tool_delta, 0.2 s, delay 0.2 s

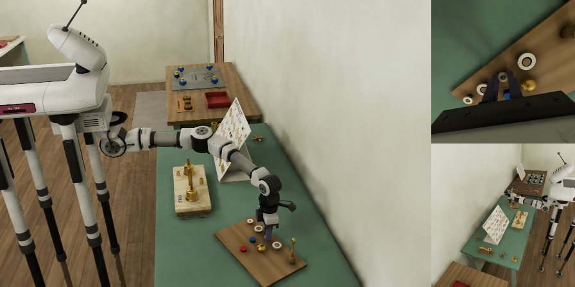R 168 992 1122, 0 100 -1, 13 -1 -99, 20. Base. Camera 1027, -1 47 88, 100 3 0

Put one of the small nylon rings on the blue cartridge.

R470460450500500500491 B500500500
